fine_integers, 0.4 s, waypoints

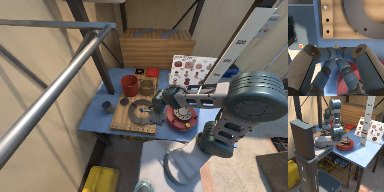R 292 127 155, 0 1 -100, 71 -70 0, 3, tips 0 -10 158, 11 0 158, 0 12 158, -11 0 157. Base. Head 7 53. Camera 14 172 793, 60 7 -79, 12 -99 0
29241,12725,15466,-28935,-12055,-70,271,0,-963,15784,1080,0,15792,0,1208,15787,-1111,0,15740,0,0,0,1211,9187

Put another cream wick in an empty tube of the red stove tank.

34864,2271,17539,-28619,-12968,45,47,0,-65,15273,-205,0,15100,0,-175,15089,87,0,15040,-3,-1,0,1214,9187
